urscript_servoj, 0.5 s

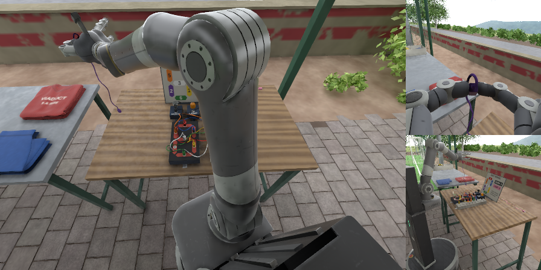R joints 6 15 27 102 -5 -25 98, 788 266 1301, 91 42 -6, 42 -91 3, 7, tips 0 -17 157, 30 125 157, 0 14 160, -30 119 162. Torso joints 697. Base. Head -26 53. Camera 7 124 1558, 54 -26 -80, -44 -90 0
servoj([0.1029, 0.2555, 0.4745, 1.7803, -0.0805, -0.4298, 1.7023])
rq_move(243)
set_thumb([0.000, -0.017, 0.157])
set_index([0.030, 0.125, 0.157])
set_middle([0.000, 0.014, 0.160])
set_ring([-0.030, 0.119, 0.162])
set_torso([0.697])
set_base([0.000, 0.000, 0.0000])
set_head([-0.4505, 0.9214])

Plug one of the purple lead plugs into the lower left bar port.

rq_move(255)
set_thumb([0.000, 0.006, 0.142])
set_index([0.030, 0.127, 0.156])
set_middle([0.000, -0.022, 0.131])
set_ring([-0.030, 0.120, 0.161])
set_base([0.000, 0.000, -0.0002])
